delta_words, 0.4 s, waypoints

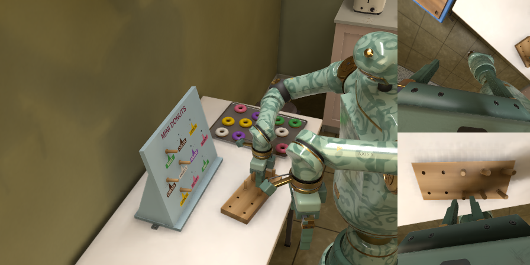R 173 1188 1305, 0 100 0, 38 0 92, 28. L 198 844 781, 0 100 0, -1 0 100, 110. Base. Camera 1279, -2 60 80, 100 4 0

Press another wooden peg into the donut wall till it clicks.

R down 14 tipaway 0 L right 0 B500500500
